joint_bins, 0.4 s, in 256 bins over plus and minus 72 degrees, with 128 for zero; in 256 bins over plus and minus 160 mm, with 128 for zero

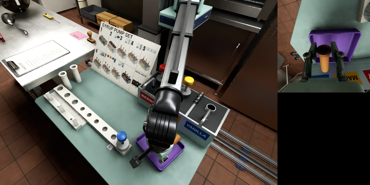R joints 66 85 238 245 3 -89 -145, 433 -838 70, 2 9 -100, -98 19 0, 37. Torso joints 705. Base. Camera 497 -1040 634, -42 52 -75, 76 65 2

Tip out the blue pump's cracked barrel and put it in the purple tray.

128 127 128 128 128 129 128 72 128 128 128 128
